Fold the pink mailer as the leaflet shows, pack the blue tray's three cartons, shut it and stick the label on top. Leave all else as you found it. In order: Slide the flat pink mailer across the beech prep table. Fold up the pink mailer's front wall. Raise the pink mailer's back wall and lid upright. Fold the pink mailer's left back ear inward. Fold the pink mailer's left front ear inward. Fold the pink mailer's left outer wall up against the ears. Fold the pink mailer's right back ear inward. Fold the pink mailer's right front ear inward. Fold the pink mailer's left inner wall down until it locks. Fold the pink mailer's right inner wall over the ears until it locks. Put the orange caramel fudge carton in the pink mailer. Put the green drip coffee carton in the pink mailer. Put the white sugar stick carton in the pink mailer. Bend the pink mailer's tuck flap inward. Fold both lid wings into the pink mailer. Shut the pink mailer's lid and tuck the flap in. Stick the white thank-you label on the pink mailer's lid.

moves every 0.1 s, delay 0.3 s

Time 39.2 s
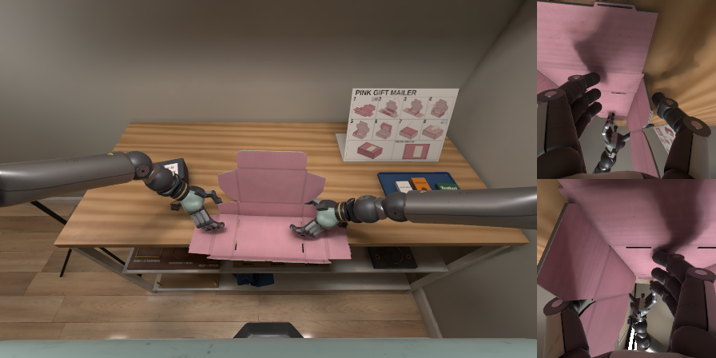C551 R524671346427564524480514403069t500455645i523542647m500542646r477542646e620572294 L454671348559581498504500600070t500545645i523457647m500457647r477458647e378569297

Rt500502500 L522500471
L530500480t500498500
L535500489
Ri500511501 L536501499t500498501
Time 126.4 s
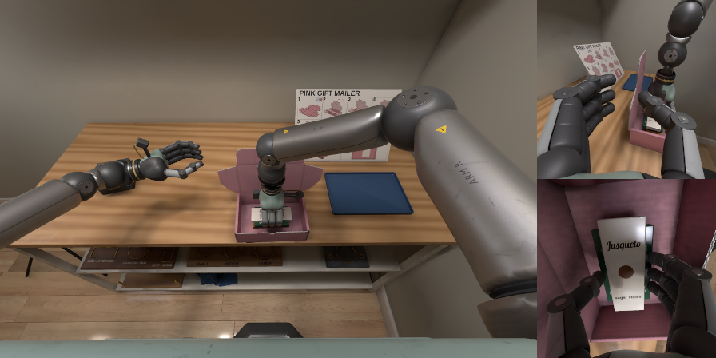C551 R499669347500600500503500400057t500462645i523536647m500536647r477537647e557555324 L444619365596500530530502404030t500525645i523477647m500477647r477477647e365584267

R516466496498512502500t500502500i500498500m500498500r500498500 L548499503499517500500t500497499i500501500m500502499r500502500
R526473497497520503500t500505500i500495500m500495500r500495500 L547499503499514500500t500495499i500502500m500503500r500503500
R533482497496527503500t500509500i500491500m500491500r500491500e539492494 L539499501499508500500t500500501i500501500m500501500r500501500
R535486496496530504500t500511500i500489500m500489500r500489500 L531499499t500502501m500499500r500499500e513501516
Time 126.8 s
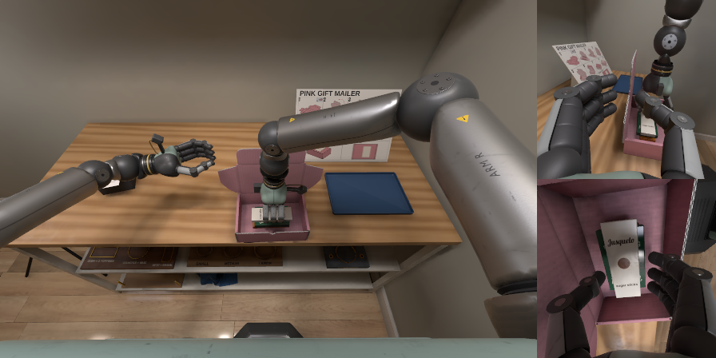C551 R502659347499600499497499400057t500462645i523537647m500537647r477537647e561550324 L456619366599500515515500401025t500521644i523479646m500479646r477480646e370586275

R534485496496530504500t500502500i500499500m500499500r500499500 L525498498500501500500i500500501e511501511
R535486497496530504500t500506499i500497499m500497499r500497499 L519497498m500499500
R536489498496529504500t500503500i500497500m500497500r500497500 L514501499t500499500m500501500r500501500
R536489501496529504500t500505500i500495500m500495500r500495500 L508499500t500495500i500504500m500504500r500504500
